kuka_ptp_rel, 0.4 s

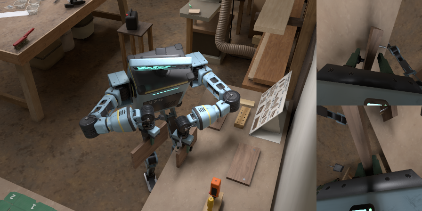R joints 122 46 -77 121 101 -103 136, 416 -187 1020, 1 0 -100, 86 51 1, 18. L joints 117 15 -96 105 88 -84 -140, 426 2 883, 0 1 -100, -76 -65 -1, 52. Torso joints 397. Base. Camera 1502 -458 2312, -70 21 -68, 33 94 -5

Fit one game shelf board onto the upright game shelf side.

R: GRIP(0.0)
L: PTP_REL {A1 -1.04, A2 -0.12, A3 -0.71, A4 -0.27, A5 -1.21, A6 0.70, A7 0.01}
